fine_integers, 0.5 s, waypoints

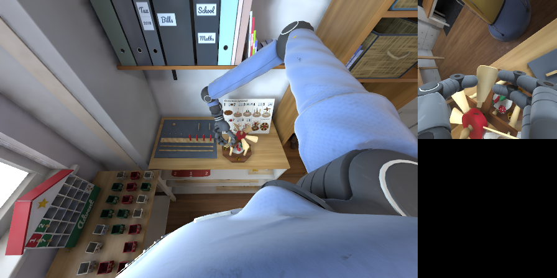R 564 -361 201, -57 -12 -81, 71 43 -56, 32, tips 0 -30 159, 15 28 161, -15 21 161. Base. Head -23 53. Camera 126 -36 977, 55 -23 -80, -39 -92 0
56405,-36077,20117,-13615,-22482,5731,3202,0,-2961,15949,1517,2843,16065,-1517,2138,16054,0,0,0,-4032,9263

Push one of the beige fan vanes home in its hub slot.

56606,-36895,20336,-13583,-22495,5602,1736,0,-1849,15428,1517,1755,15576,-1517,1365,15741,-3,0,3,-4008,9247
